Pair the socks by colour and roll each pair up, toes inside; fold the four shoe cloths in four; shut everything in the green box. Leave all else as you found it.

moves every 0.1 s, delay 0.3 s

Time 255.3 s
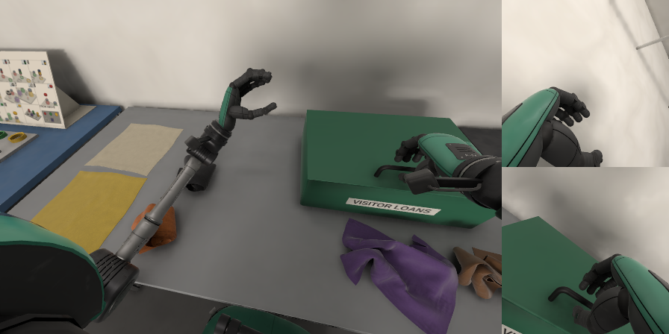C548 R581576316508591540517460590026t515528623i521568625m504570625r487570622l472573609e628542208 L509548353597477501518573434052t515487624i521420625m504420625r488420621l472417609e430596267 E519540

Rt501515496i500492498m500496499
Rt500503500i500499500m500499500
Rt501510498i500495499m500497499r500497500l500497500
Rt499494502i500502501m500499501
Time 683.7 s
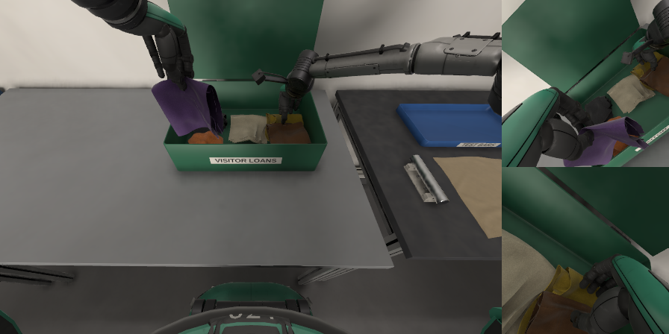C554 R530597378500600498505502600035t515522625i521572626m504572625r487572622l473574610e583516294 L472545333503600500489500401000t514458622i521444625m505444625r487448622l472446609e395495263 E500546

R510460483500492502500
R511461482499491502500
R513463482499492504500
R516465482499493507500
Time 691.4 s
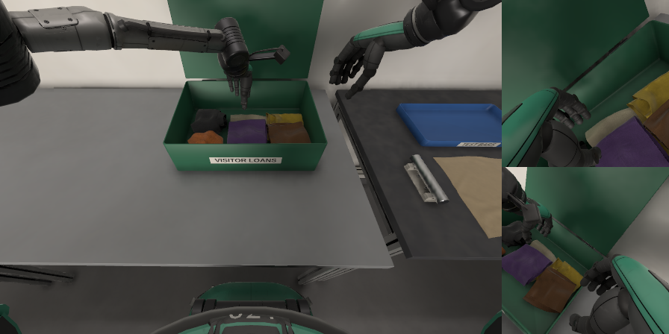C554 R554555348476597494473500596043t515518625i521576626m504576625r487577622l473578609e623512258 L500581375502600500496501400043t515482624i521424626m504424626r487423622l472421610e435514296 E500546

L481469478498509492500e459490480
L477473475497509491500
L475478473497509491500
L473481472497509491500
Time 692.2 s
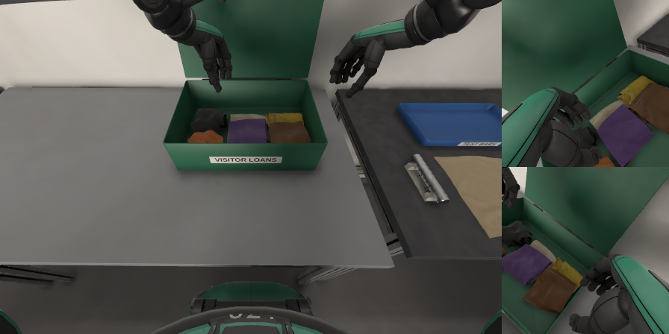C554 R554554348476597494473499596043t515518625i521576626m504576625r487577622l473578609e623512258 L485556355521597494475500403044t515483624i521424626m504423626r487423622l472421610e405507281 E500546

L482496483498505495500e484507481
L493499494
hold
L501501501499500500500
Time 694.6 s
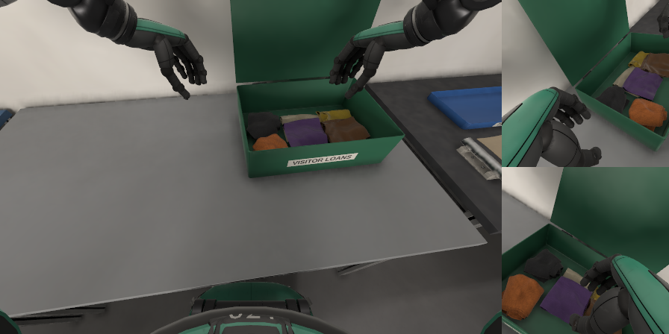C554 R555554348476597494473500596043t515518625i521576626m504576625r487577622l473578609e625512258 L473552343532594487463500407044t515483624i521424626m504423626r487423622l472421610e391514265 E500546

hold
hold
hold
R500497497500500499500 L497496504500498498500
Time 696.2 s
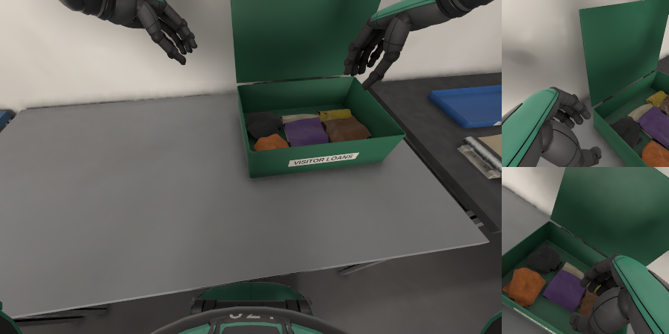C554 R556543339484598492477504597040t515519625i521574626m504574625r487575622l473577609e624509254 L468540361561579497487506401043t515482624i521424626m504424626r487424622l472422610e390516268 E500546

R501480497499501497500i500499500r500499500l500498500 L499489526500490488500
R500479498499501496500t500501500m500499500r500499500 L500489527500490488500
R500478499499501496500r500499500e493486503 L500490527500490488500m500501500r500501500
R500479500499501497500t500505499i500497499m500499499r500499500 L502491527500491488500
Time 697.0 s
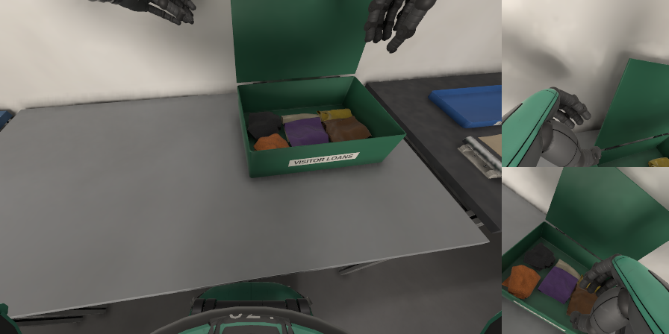C554 R557526336493599489481509598034t515523624i521571625m504572625r487573622l473575609e620501256 L468530384582556515515505401042t515482624i521425626m504425626r487425622l472422610e396516275 E500546

R499482503499502497500t500499500i501500500m500499500r500499500l500499500 L509494522500491490500
R500483503499501497500i500500499 L510495520500492491500e516494512
R500484503499500497500t500499500m500499500r500499500 L511494518500493491500e516492510
R499486502499501498500 L512495515500493491500e515492509
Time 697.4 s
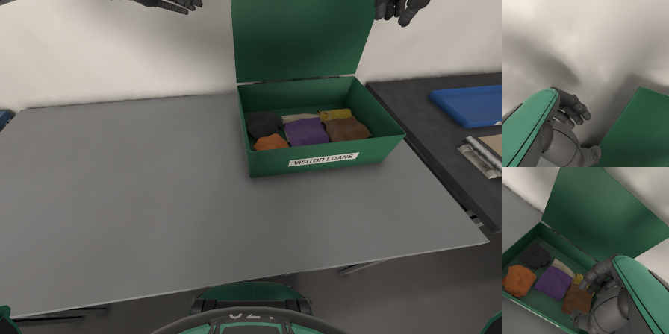C554 R557518337497599488484511598031t515525624i521570626m504571625r487572622l472574609e617497258 L471527395587542525528500404041t515481624i521426626m504425626r487425622l473423610e402517281 E500546

R499487502499501498500i500501500m500501500l500499500 L513497512500494492500e515488507
R500489503499501498500t500504499i500499500m500499500 L514499509500495494500e515484505
R500489503t500500501i500500501 L512497506500495495500e514482503
R500494501500500499500t500503499m500499500 L507500502500497497500e510487502
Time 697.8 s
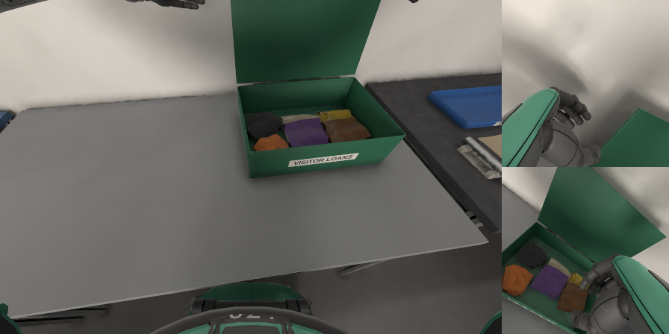C554 R557511338501599486485514598032t515524624i521571625m504571625r487571622l472573609e612492261 L477525403589530535538495408040t515481624i521426626m504425626r487425622l473423610e410513286 E500546

Rt500498500 L503499500500499498500e503495500
Ri500499500 Le501499500
hold
hold
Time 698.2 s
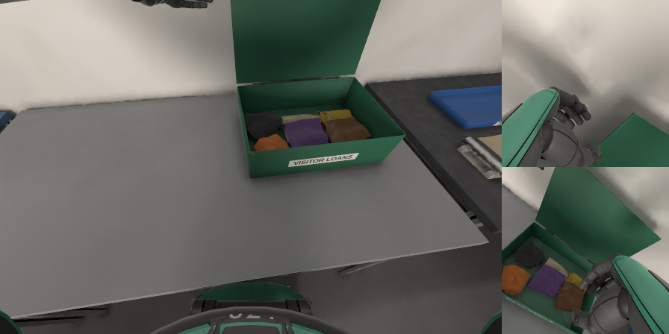C554 R557509339502599486486514598030t515526624i521571626m504570625r487571622l472573609e610490262 L481525405589525539542493409040t515481624i521426626m504425626r487425622l473423610e414508287 E500546

L500499500
hold
hold
R501500499
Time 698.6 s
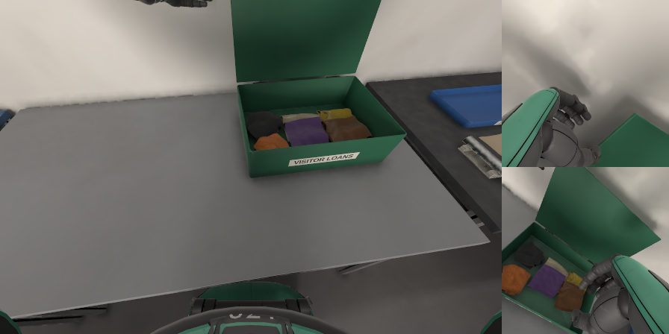C554 R557508339502599486486514598031t515524624i521570626m504570625r487571622l472573609e610490262 L481524405589525539542492409040t515481624i521426626m504425626r487425622l473423610e414507286 E500546

hold
hold
hold
L505499502499500500500t500498500i500502500m500501500r500502500l500502500
L511500504t501492499i500505499m500503499r500504500l500503500
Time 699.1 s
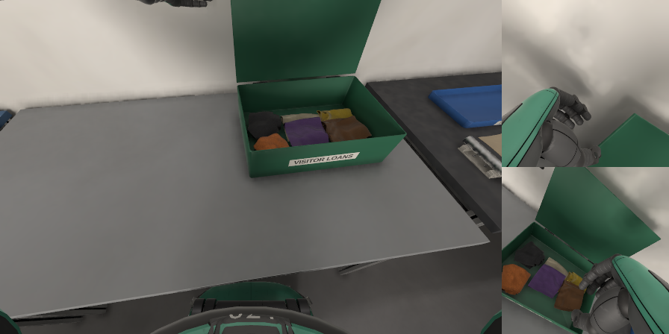C554 R557508339502599486486514598031t515524624i521570626m504570625r487571622l472573609e610490262 L481524405589525539542492409040t515481624i521426626m504425626r487425622l473423610e414508287 E500546

L514501504498500500500t500499500i500502500m500501500
L514500505t500491498i500506499m500503499r500504500l500504500
L515499504499500500500t499500500i500501500m500502500r500502500l500501500
L516498503t500497500i500502500m500501500r500503500l500504500
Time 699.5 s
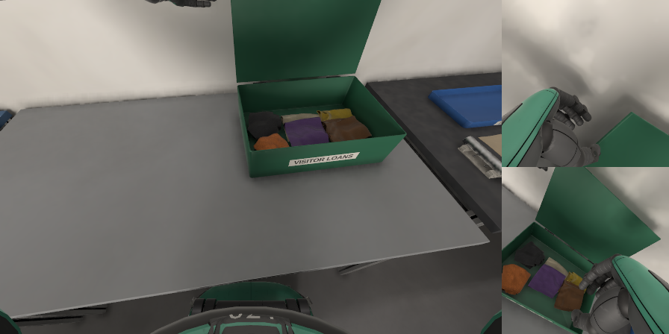C554 R557508339502599486486514598031t515524624i521570626m504570625r487571622l472573609e611490262 L484525406589525538542491410033t516476624i521429625m504427625r487428622l473426610e417508288 E500546

L517498502t501490498i499506499m500503499
L516499502t500499500i500502500m500504500
L510499501t500493499i500504499m500503500
L504500500t499505502i500498501m500500501
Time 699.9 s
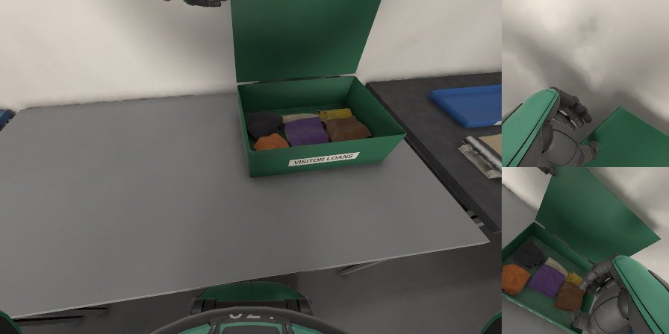C554 R557508339502599486486514598031t515524624i521570626m504570625r487571622l472573609e611490262 L491524407589526538542490410026t515472624i521433625m504429625r487431622l473429610e423507291 E500546

Lt500499500i500501500m499500500
Lt500503501i500500501m500502500r500502500l500502500
Lt500499500i500501500m500501500
Lt501492498i500503499m500502499r500504500l500504500
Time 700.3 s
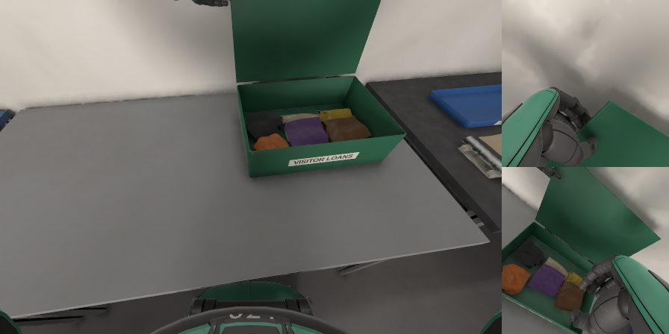C554 R557508339502599486486514598031t515524624i521570626m504570625r487571622l472573609e610490262 L494524408589526538542490410022t515470624i521434625m504432625r487432622l473430610e425506291 E500546

Lt500498500i500502500m500504500
Lt500496499i500503499m500501500
Lt501487496i500508498m500503499r500504500l500503499
Lt503476490i499513495m500505497r500503500
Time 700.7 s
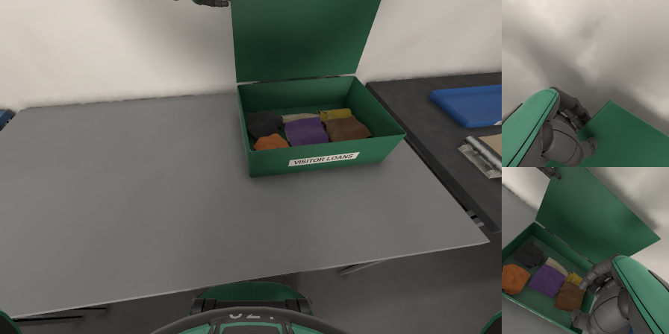C554 R557508339502599486486514598031t515524624i521570626m504570625r487571622l472573609e610490262 L494524408589526538542490410016t516467623i521437625m504434625r487436622l473434610e425506291 E500546

Lm500505498l500502500
Lt502481492i500506498m500504499r500502500l500502500
Lt501491497i500502500m500500501r500502500l500502500
Lt502485494i500506498m500501500
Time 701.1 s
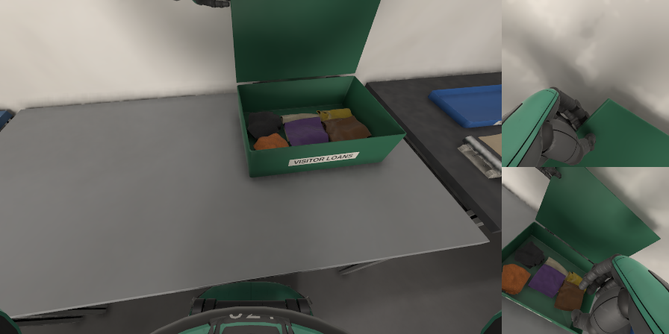C554 R557508339502599486486514598031t515524624i521570626m504570625r487571622l472573609e610490262 L494524408589526538542490410004t516461622i520445622m504439623r487439622l473437609e425506291 E500546

Lt503482492i500508497m500502500
Lt503478491i500510497m500504499r500502500l500502500
Lr500503500l500503500
Li499512496m500503500l500503500
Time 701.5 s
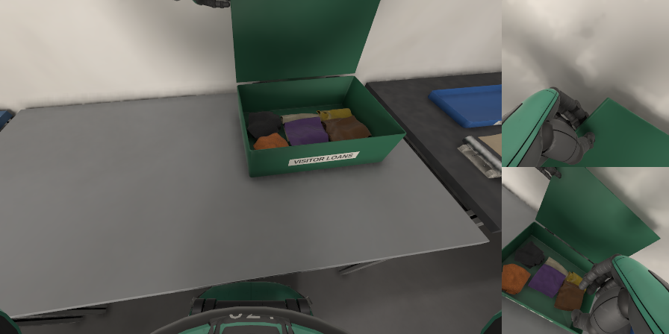C554 R557508339502599486486514598031t515524624i521570626m504570625r487571622l472573609e610490262 L494524408589526538542490410003t515461622i520445623m504441623r487441622l472439609e425506291 E500546

Lt503478490i499513495m501504499r500503500l500503500
Lt503477489i499514494r501505498
L498500502t503476489m500504499l500502500
Lt503475489
Lr500503499
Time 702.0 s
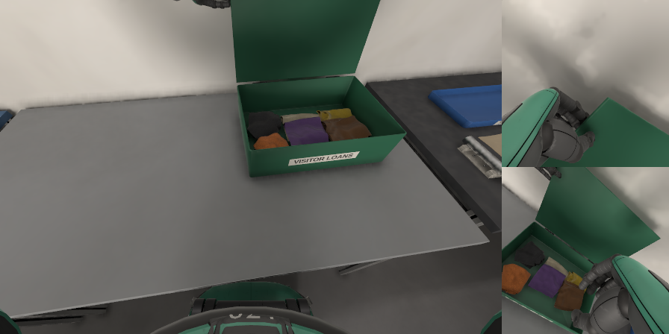C554 R557508339502599486486514598031t515524624i521570626m504570625r487571622l472573609e610490262 L494524408589526538542490410000t515460622i521446624m504444623r487443622l472442609e425506291 E500546

hold
Lt504475488
L506501498501501500500e509487499
L507501493503501500500
L501497490505500501500e522459488
L498496488507499501500i499515494e512470488
L498496487507499501500e501483491
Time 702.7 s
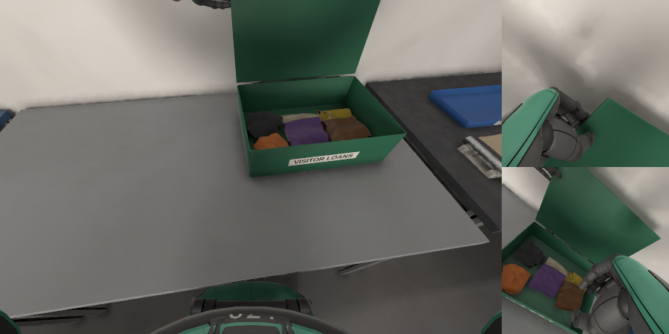C554 R557508339502599486486514598031t515524624i521570626m504570625r487571622l472573609e611490262 L495525407589525538541490409000t516460623i521446624m504444623r488444622l472444609e426504291 E500546

L499496484508499501500t503476489i498517493m501506498l500501500e494489492
R498499499 L500497481510499501500e491492492
L500498478511499501500e490493492
L500500476511500502500t505474487i503517492m500506497l500502500e489494492
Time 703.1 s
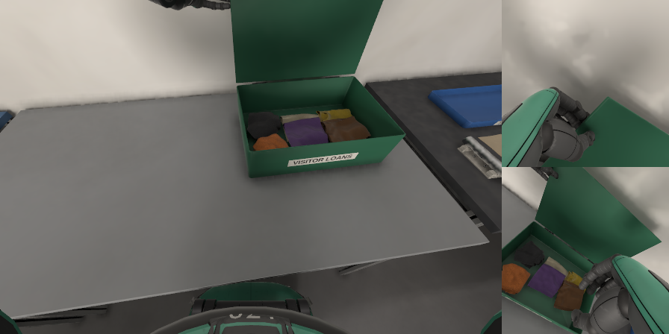C554 R557509339502599486486514598031t515524624i521570626m504570625r487571622l472573609e610490261 L495525401589523540541500409000t516459622i522445624m504444624r487443622l472444609e430491285 E500546

L500502475511500502500e487497493
L500502474512500501500e485501495
L501502474513501501500e483506497
L502502474513501501500e482510499
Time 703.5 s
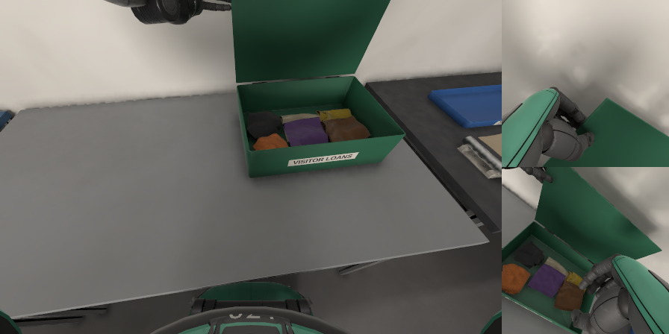C554 R557508339502599486486514598031t515524624i521570626m504570625r487571622l472573609e610490262 L496524392588518544542516411000t515460623i523446625m504445624r488444622l472446609e426488282 E500546

L502503473513501501500e481514500
L502504474513500501500t502472487i492517492m500504498r500501500e482518502
L502505475513500501500e483519502
L502507476513501501500e485520503
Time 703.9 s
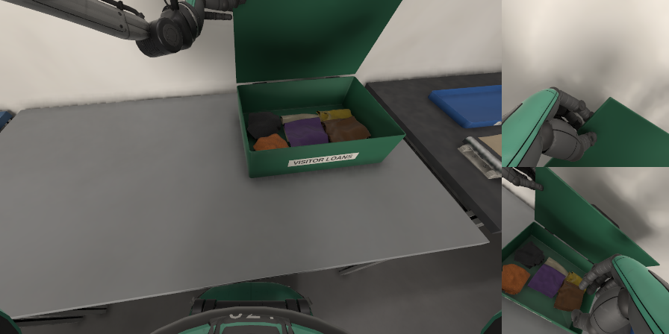C554 R557509339502599486486514598031t515524624i521570626m504570625r487571622l472573609e610490262 L498527382587513547541532415000t517461623i528447624m504446624r488445622l472447609e419492282 E500546

L501511478511501501500t506473487i502517492r500503499e486524504
L501511480511501500500e486524503
L500511482510501500500e488524503
L500510484509501501500e489523502
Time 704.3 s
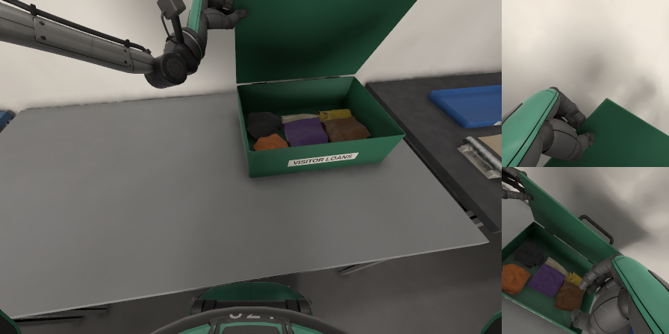C554 R557509339502599486486514598031t515524624i521570626m504570625r487571622l472573609e610490262 L499529373587507549540546421000t513460623i516446624m503445624r487444622l472447609e415498283 E500546

L500509486508501501500e491520502
L500508487507501500500e495518502
L500505492
L499502497502500500500
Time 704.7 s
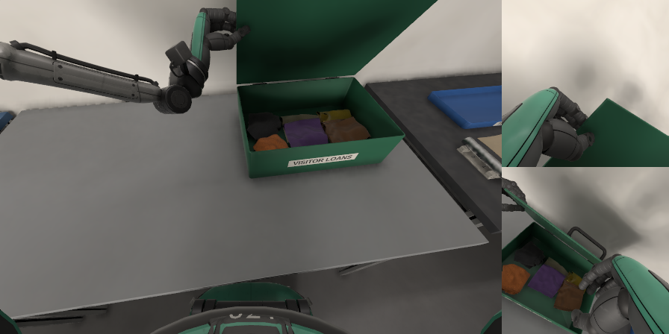C554 R557509339502599486486514598031t515524624i521570626m504570625r487571622l472573609e610491262 L500534365587501549539559429000t514460623i518446625m503445624r487444622l472447609e409509284 E500546

hold
hold
R496499508r500499500
R492498518t500501500m500499500l500499500
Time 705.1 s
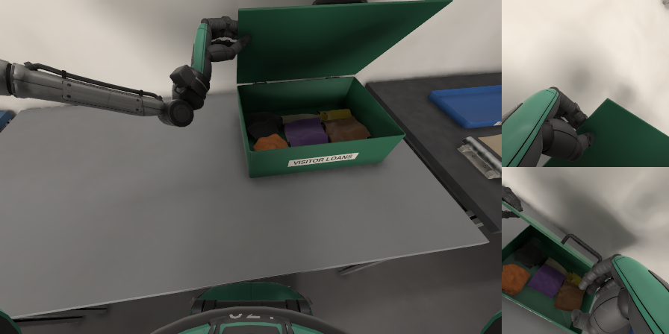C554 R557508339502599486486514598031t515524624i521570626m504570625r487571622l472573609e610490262 L501536363587499549539563433000t514460623i518446625m503445624r487444622l472447609e409511285 E500546

R489497525t500504500i500497499e481492515
R488497528t500501500i500499499r500499500l500498500e478491517
R487498531t500503500i500497500
R486500534t501508498i500495499m500498499r500499500
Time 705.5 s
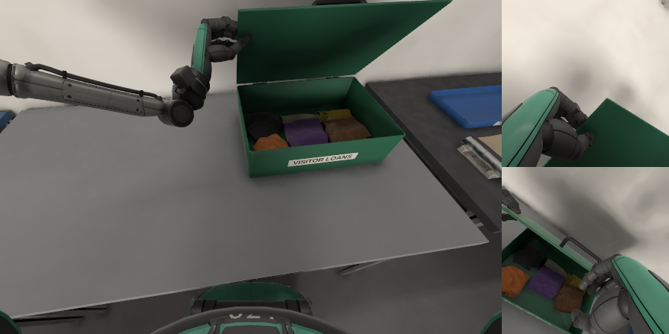C554 R556508343502599486486515598031t515524624i521570626m504570625r487570622l472572609e608490265 L500536363587499549539563433000t514460623i518446625m503445624r487444622l472447609e409512285 E500546

R486503535t500502500i500501500m500499500r500499500 Li502518492r500501500
R486504534t500506499i500498500m500497500r500499500l500499500
R487508530t499496501i500502501m500501501r500499500
R489512527t500502500i500498500m500499500r500499500
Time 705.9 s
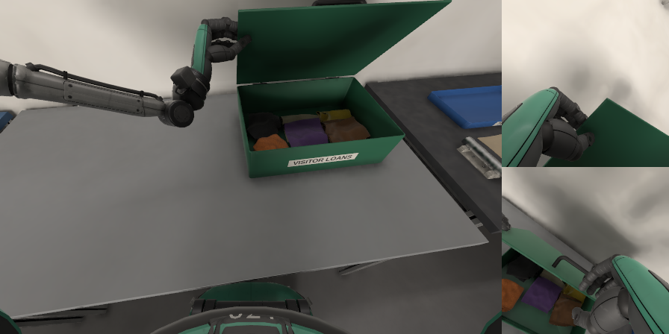C554 R550508356502599485486515598024t515528624i521566625m504569625r487569621l472571609e597487273 L500536363587499549539563433000t514460623i518446625m503445624r487444622l472447609e409512285 E500546

R492515521t500496501i500501500
R494516513t500497501m500499500e492504506
R497510506 Li503519491r500502500
hold
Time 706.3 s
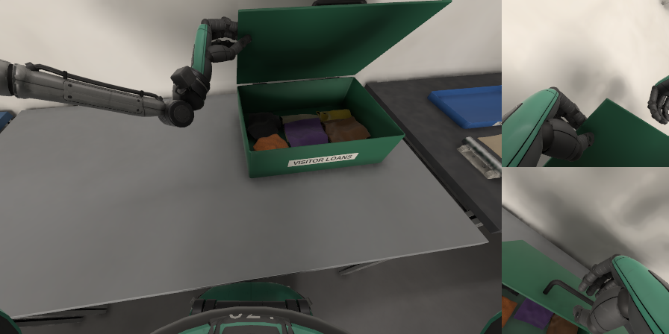C554 R545511369502599485486515598022t515530624i521566625m504568625r488568621l472570609e585489282 L501536363587499549539563433000t514460623i516446624m503445624r487444622l472447609e409512285 E500546

hold
hold
Li498518491r501503499
hold
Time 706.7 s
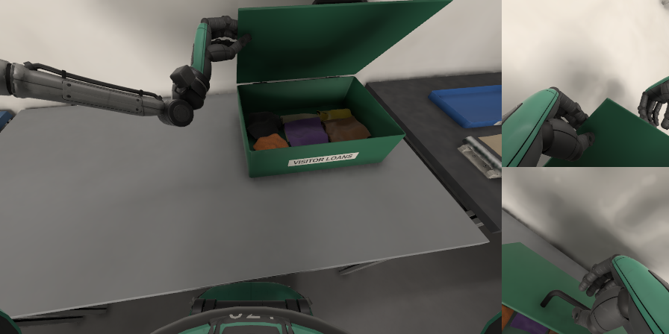C554 R544515373502599485486515598025t515527625i521567625m504567625r488568621l472570609e583490284 L500536363587499549539563433000t515460623i521446625m504445624r487444623l472447609e409511285 E500546

hold
R499499499
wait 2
R500505498
R500512497
R500517496
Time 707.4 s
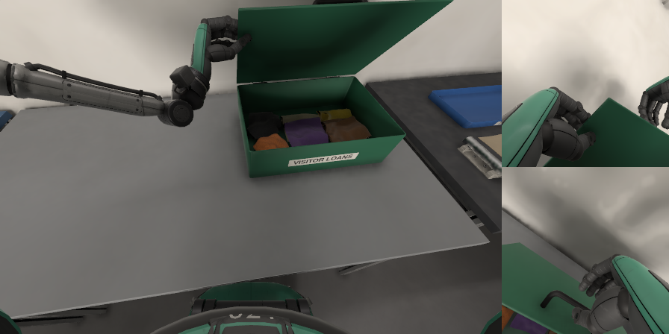C554 R544515373502599486486514598025t515527625i521567625m504567625r488568621l472570609e583490284 L500536363587499549539563432000t516460623i523446625m504445624r487445623l472447609e409511285 E500546

R500518496
R500517496
R501515497 Li496519490
R500508497
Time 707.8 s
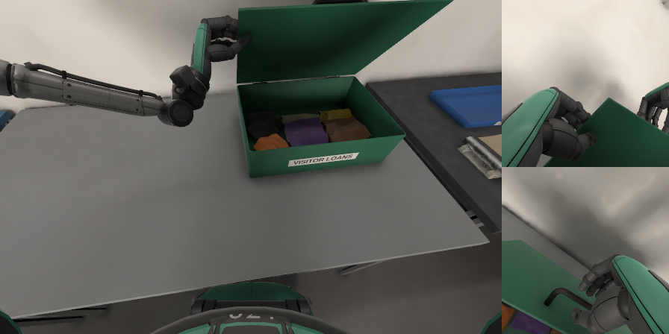C554 R544522372502599486486514598025t515527625i521567625m504567625r488568621l472570609e587492283 L500536363587499549539563432000t516460623i523446625m504445624r487445623l472447609e409512285 E500546

R500502498
hold
Rt500502500i500498500m500498500r500498500l500497500
Rt500504500i500496500m500495500r500495500l500495500
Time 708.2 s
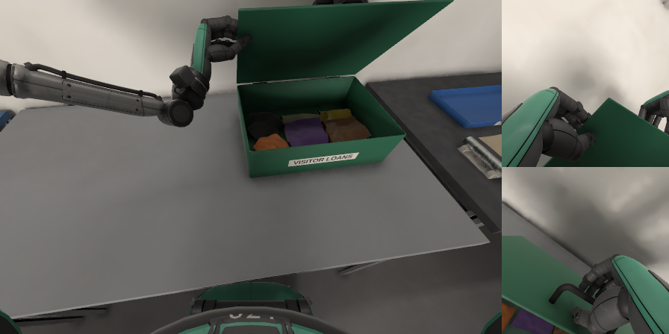C554 R544526371502599486486514598023t515528624i521567625m504567625r488568621l472570609e589494283 L500536363587499549539563432000t516461623i523447625m504445624r487445623l472447609e409512285 E500546

Rt500504500
Rt500504500i500496500m500495500r500495500l500495500
Rt500504500i500496500m500495500r500495500l500496500
Rt500504500i500496500m500495500r500495500l500496500
Rt500504500i500496500m500495500r500495500l500496500 Li496520489m501504498r500502500
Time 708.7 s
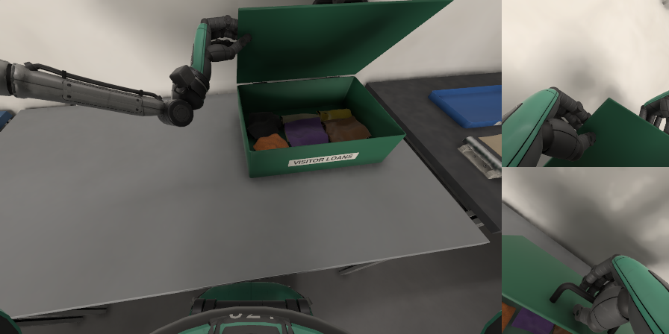C554 R544526371502599486486515598015t515533624i521563625m504562625r488563621l472565609e589494283 L500536363587499549539563432000t516461623i523447625m504445624r487445623l472447609e409511285 E500546

Rt500504500i500496500m500495500r500495500l500496500
Rt500504500i500496500m500495500r500495500l500496500
Rt500504500i500495500m500495500r500495500l500496500 Lr500501500
Rt500504500i500495500l500501500
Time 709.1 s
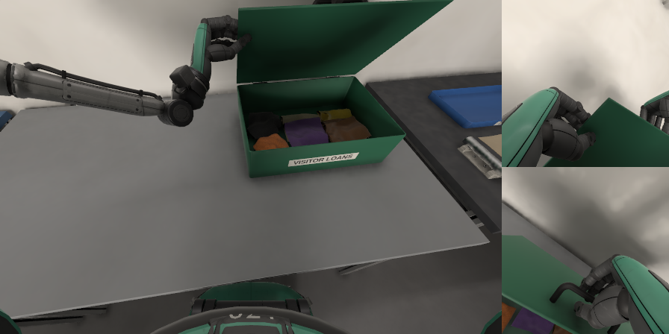C554 R544526371502599486486514598006t515537624i521558625m504556625r488557622l472560609e589494283 L500536363587499549539563432000t516461623i522447625m504445624r487445623l472447609e409511285 E500546

Rt500504500i500495500
Rt501510496i500495498m500498498r500495500l501499500
Rt502524489i499488494m500494497r501496498l500499500
Rt505534480i498482490m501491495r501494497l500498500
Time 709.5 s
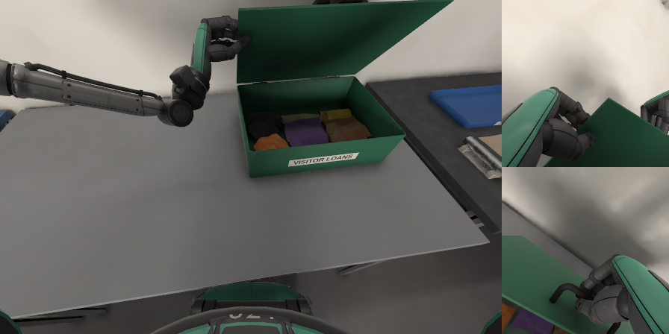C554 R544526371502599486486514598000t515541625i521553626m504551625r487552622l472559609e589494283 L500536363587499549539563432000t516461623i522447625m504445624r487445624l472447609e409511285 E500546

Rt505533481i498482491r501493497l500498499
Rr501495498l501497499
R499498499t504530483m500493496r501495498
Rr501495497
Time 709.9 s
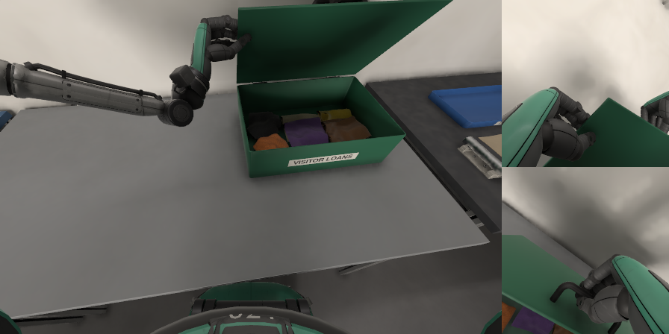C554 R544526371502599486486515598000t516545623i523551625m505548624r488550621l472559609e589494283 L500536363587499549539563433000t516460623i522446625m504445624r487445624l472447609e409511285 E500546

Lt504479491i498516492m500503499r500500499
Lt501493498i499506498m500501500r500500499
Lt500501500i500499500m500499500r500499500l500499500
Ri496482491 Lt500501500i500499500m500499500l500498500
Lt500501500i500498500m500498500r500498500l500497500
Lt500502500i500498500m500498500r500497500l500497500
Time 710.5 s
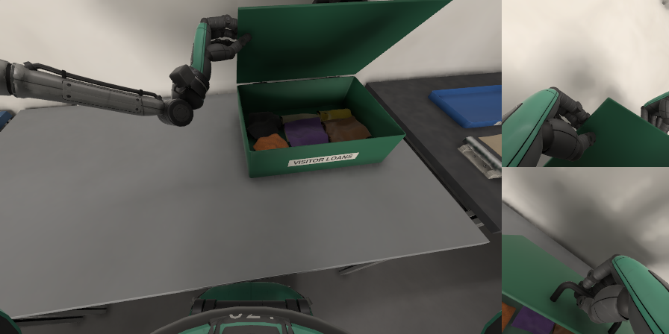C554 R544526371502599486485514598000t516545623i523551625m504547623r487550621l473559609e589494283 L500536363587499549539563433001t516461623i522446625m504445624r487444623l472447609e409511285 E500546

Rt505530483 Lt500506500i500494500m500494500r501493500l500493500
Rt505532481i499482491r501496498 Lt500509500i500491500m500492500r501489499l500492500
Lr501492499l500492500
Lm500496501r500496499l500492500
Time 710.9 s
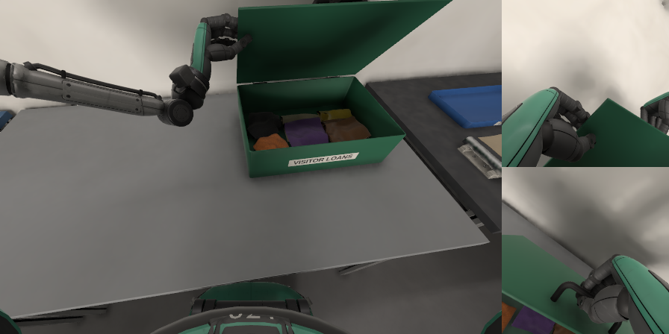C554 R544526371502599486485514598000t515545623i521552625m504547623r487550621l472559609e589494283 L500535363587499549539563433005t515463624i522443625m504443624r487442623l472444609e409511285 E500546

Rt505531482 L498500499t500503501i499498500m500497501r500499499
L490500498i499498501r500499499l500496500e489506494
L481499496t500503500i499497500m500497500r500498499l500497500e480510488
L477500495t500502500i500498500e477512485
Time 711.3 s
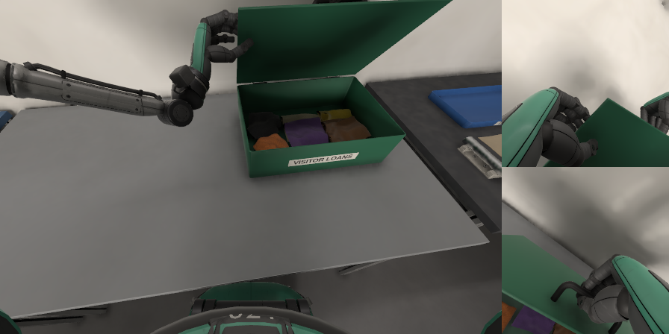C554 R544526371502599486485514598000t515545623i520552625m504547623r487550621l472559609e589494283 L500535363587499549539563433022t515472624i522434625m504434625r488433622l472433609e409512285 E500546

L476499496e476514483
L477500496t500502500i500498500m500498500r500498500l500498500e478515483
L478500496t500503500i500498500m500498500r500497500l500497500e479513482
R500500496501501500500 L483500493500501499500t500502500i500498500e483510484
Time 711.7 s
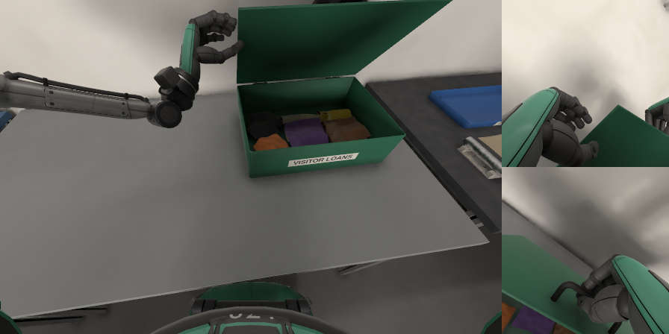C554 R544526371502599486485514598000t515545623i520552625m504547623r487550621l472559609e589494283 L493536361587499549539563433028t515475624i521432625m504431625r488431621l472429609e399517279 E500546

R501502492 L488502490t500502500i500498500m500498500r500498500l500498500e486509486
R501503490502501500500 L490501488t500502500i500498500m500498500r500498500l501498500e488510486
R501505489503501500500i500482492 L489503486500500500500t500502500i500498500m500498500e487511484
R501506486503501500500 L487503484t500503500i500497500m500497500r500497500l500497500
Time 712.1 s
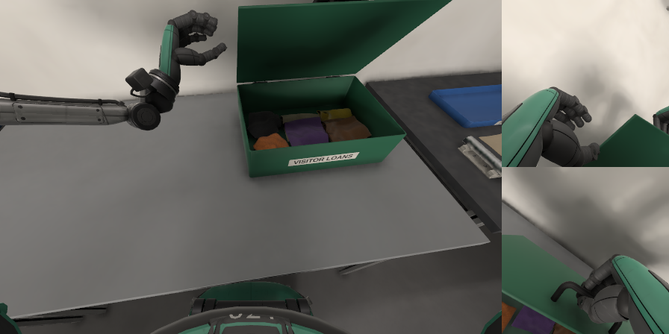C554 R544526370502599486485514598000t515545623i520552625m504547623r487550621l472559609e590494282 L485535360587499549539563432032t515477624i521430625m504429625r488428621l472427609e394520273 E500546

R501508484503501501500r501496498 L486505483
R501509484504501501500i501481491 L485503483t500504500i500496500m500496500r500497500l500496500
R502510483504501501500 L484504482i500498500m500498500l500498500
R502511482504501500500e516500485 L483504481t500504500i500496500m500496500r500496500l500496500
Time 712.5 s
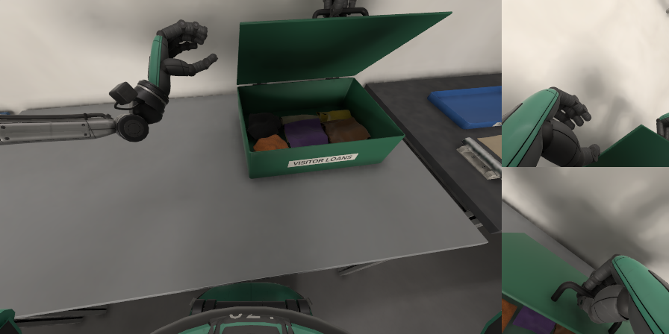C554 R544530367502599490486511598000t515545623i519553625m504547623r487551621l472559609e596494279 L480538355587499549539563432037t515479624i521427625m504427625r488426621l473424609e388525267 E500546

R502512482505501500500l501497499 L483504480i500498500m500498500r500498500l500498500
R501514482505501501500i499482491 L483504480t501504500i500496500m500496500r500496500l500496500e488509473
R501515482505501501500 L484503481t501502500i500498500m500498500r500498500l500498500e490510473
R501516481504500501500r501496499 L485504482t500504500i500496500m500496500r500496500l500496500
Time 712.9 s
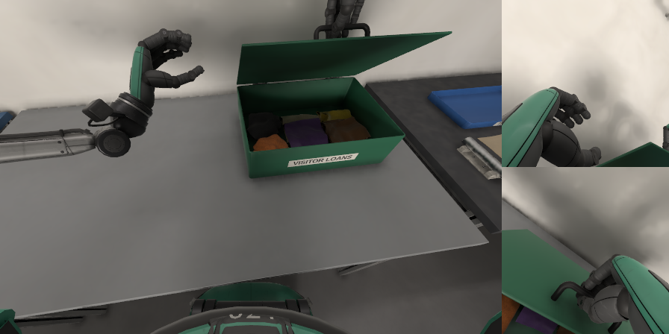C554 R545535360501600496486504599000t515546623i520553625m504547623r488551621l472559609e604495273 L473539347587499549539563432044t514483624i521423625m504423625r488423621l472421609e382527257 E500546

R501517482505500501500t505531482i497484492 L485504483t500502500i500498500m500498500r500498500l500498500
R501519482505501501500 L486504483t500504500i500496500m500496500r500496500l500497500
R501519482505501501500r500496498 L487502484t500502500i500498500m500498500r500498500
R500520484505500501500i497483492 L489502487t500504500i500497500m500497500r500496500l500497500
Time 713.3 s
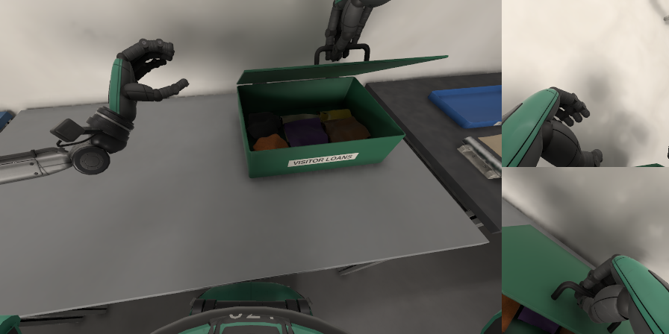C554 R547544352500600504485496599000t515546623i523552625m504547623r488551622l473559609e613500265 L465542338587499549538563433053t515487624i521419625m504419625r488419621l472416609e377531243 E500546

R500520485505500500500 L491502489i500498500m500498500l501499500
R500520486505501500500l502497499 L494501493l500499500
R500520487505501501500
R500520488505501501500e507508492
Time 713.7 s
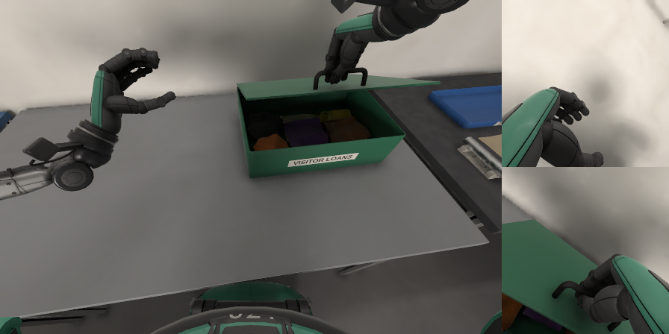C554 R547552347498599511486489598000t515546622i522552625m504547623r487550622l472560609e618504262 L461543333587499549538563433058t515490624i521416625m504416625r488416621l472413609e376531237 E500546

R499520489505501501500l501497499e506509494
R499519490504500501500i496483491l501498499
R499518491504500500500
R499517492504501500500e505515498
